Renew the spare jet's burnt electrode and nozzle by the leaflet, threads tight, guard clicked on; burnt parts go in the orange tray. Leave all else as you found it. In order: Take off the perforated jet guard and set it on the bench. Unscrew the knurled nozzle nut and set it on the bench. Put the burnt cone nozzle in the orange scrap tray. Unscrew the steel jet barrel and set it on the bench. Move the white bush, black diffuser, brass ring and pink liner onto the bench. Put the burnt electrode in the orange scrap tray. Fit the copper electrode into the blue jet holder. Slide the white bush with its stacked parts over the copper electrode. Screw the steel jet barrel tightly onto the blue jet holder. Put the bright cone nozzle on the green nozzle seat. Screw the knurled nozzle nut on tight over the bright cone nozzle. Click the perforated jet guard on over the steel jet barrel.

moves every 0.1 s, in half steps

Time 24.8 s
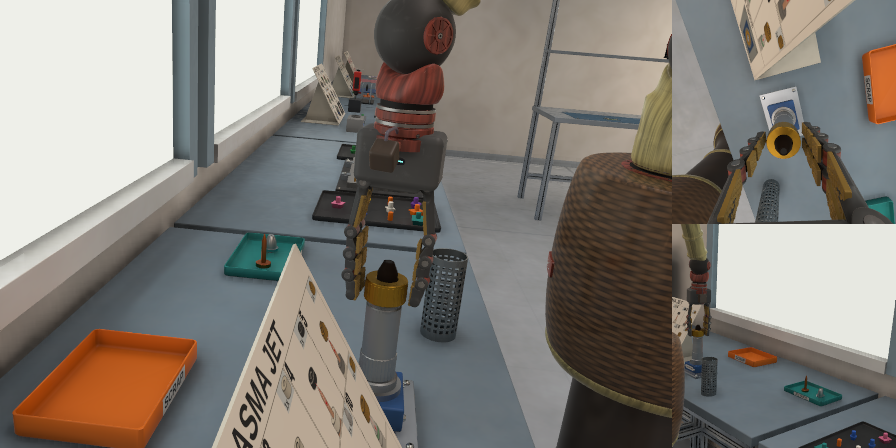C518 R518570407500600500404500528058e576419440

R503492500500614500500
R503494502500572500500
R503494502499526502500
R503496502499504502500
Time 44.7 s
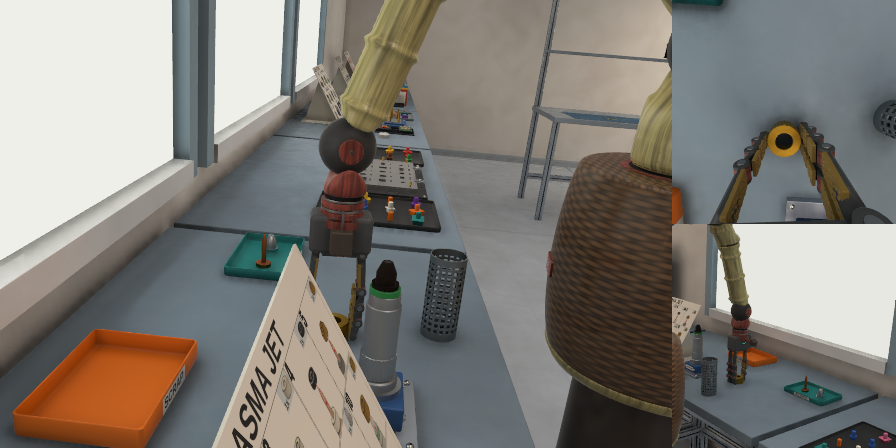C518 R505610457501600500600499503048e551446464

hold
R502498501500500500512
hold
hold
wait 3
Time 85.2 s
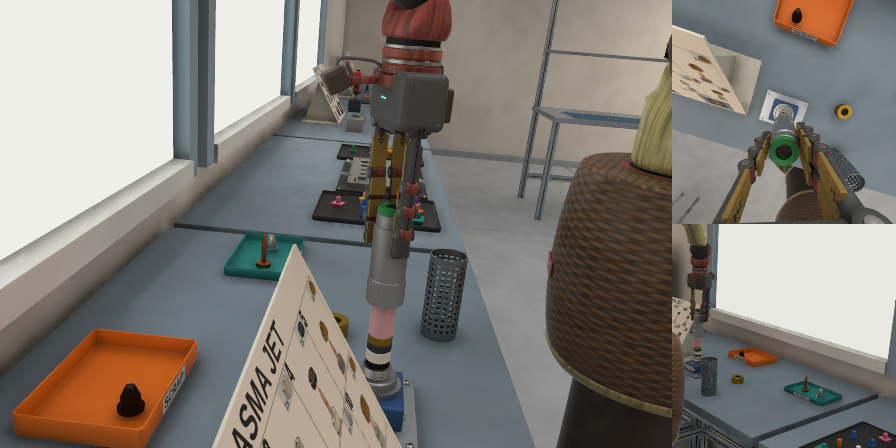C518 R518553407501600501472500596040e585412445

R502466501
R502482501
hold
hold
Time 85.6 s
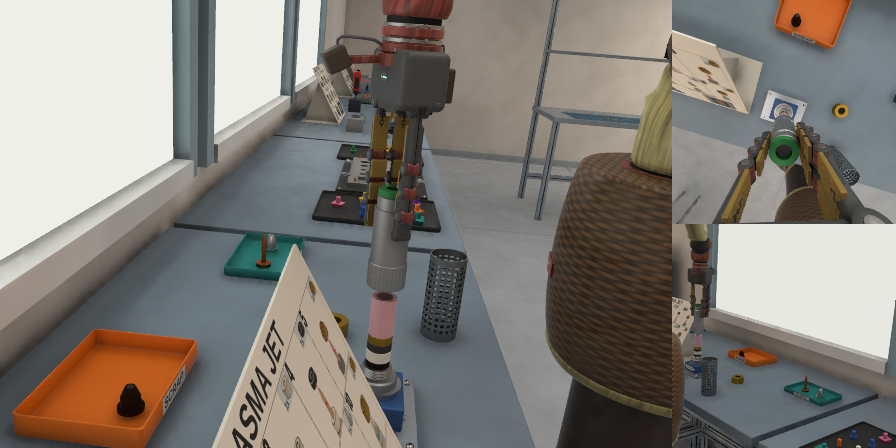C518 R518550407501600501472500596040e586410446

hold
R507486511500502500500
R513480523500504500500
R519484547500506500500
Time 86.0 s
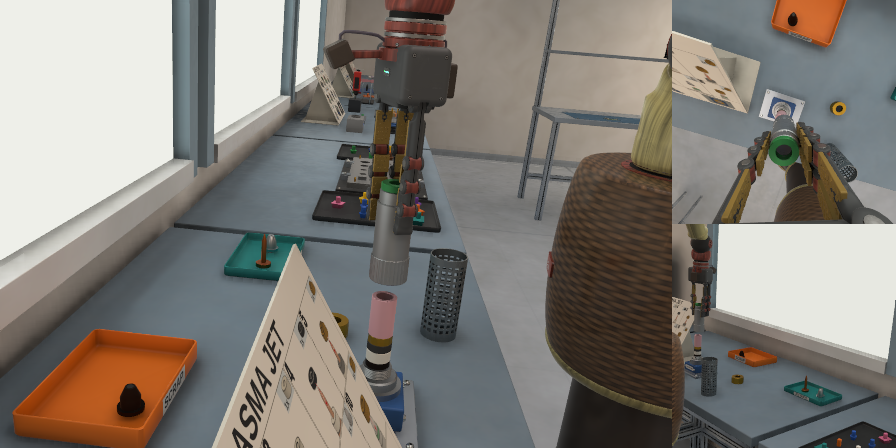C518 R519548410501600501474500596040e588409447

R527498569500510500500
R532524586500512500500
R533548588500514500500
R531568584501516498500
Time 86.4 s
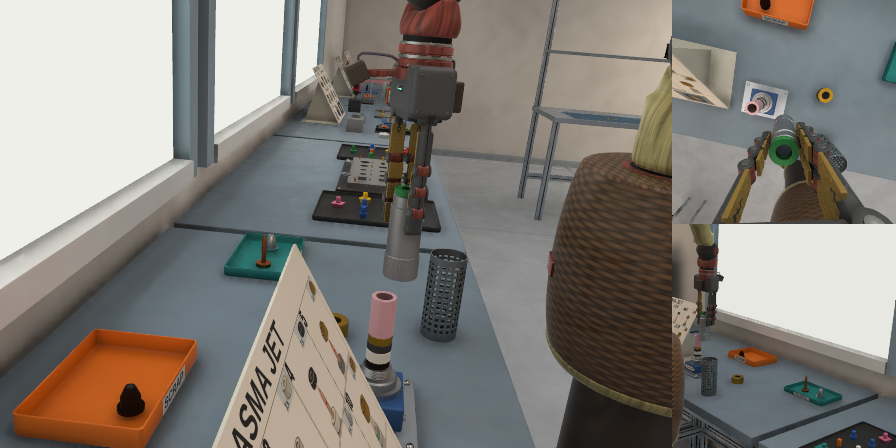C518 R525556428501600500483501599040e590407454

R527578574503516500500
R523584561503516500500
R522586550502516501500
R517582536502516501500
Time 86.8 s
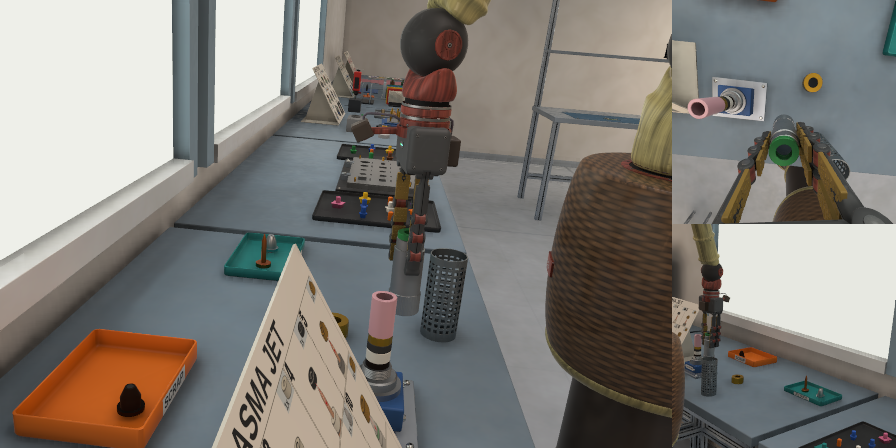C518 R529575440501600500495500600040e582414457

R512576527502514501500
R506566515500510500500
R505556509500508500500
R504542505
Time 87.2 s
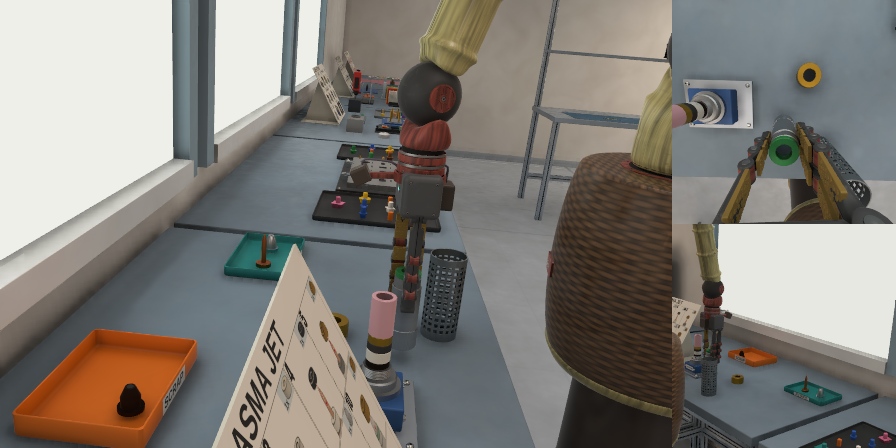C518 R530590443501600501502499600040e573424456

R503530502
R504518501
R503508500
R502500501
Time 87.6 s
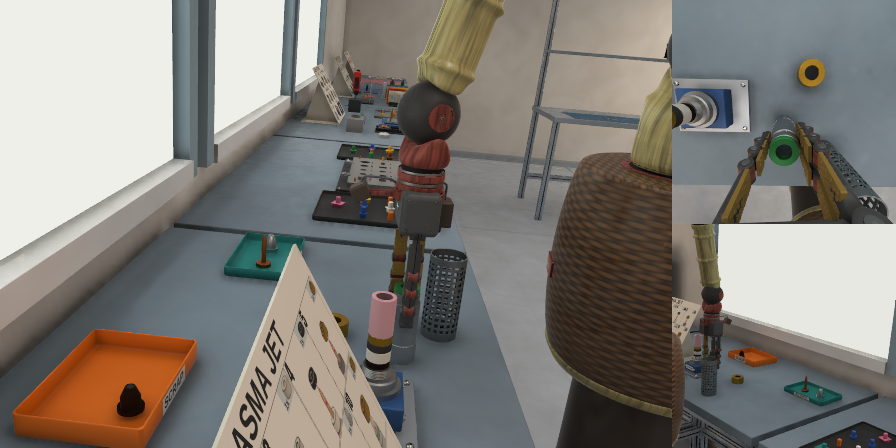C518 R530594443501600501502499600040e570428454

hold
hold
R502498501500500500512
hold
hold
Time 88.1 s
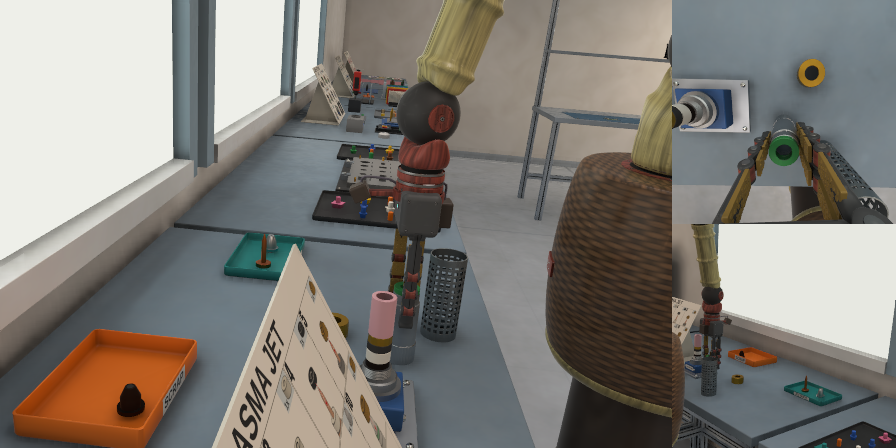C518 R530595443501600501502499600040e569429454

hold
hold
hold
hold
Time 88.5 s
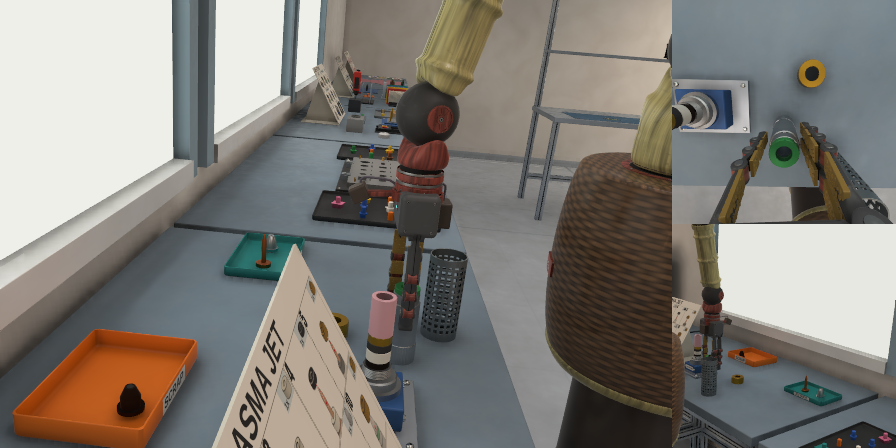C518 R530595443501600501502499600053e569429454

hold
R503490502
R502478501
R502458501
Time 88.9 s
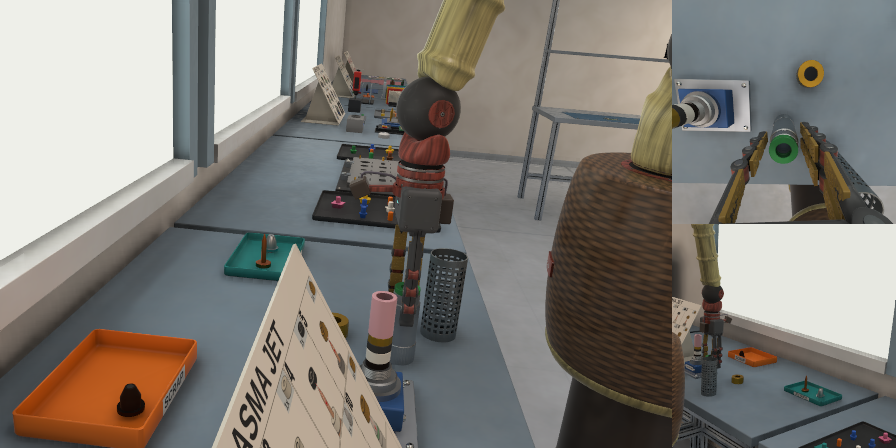C518 R530592443501600501502499600053e570427455

R503434500
R502420497500498500500
R500414487500494500500
R488418463500492500500
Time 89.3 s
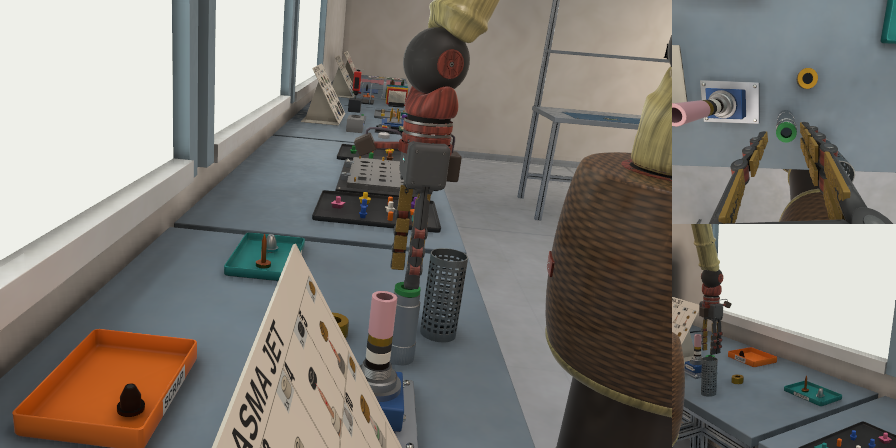C518 R530576441500600501499499600053e579417457

R477426429500492500500
R466438400501490498500
R463450385500490497500
R464468389498490499500
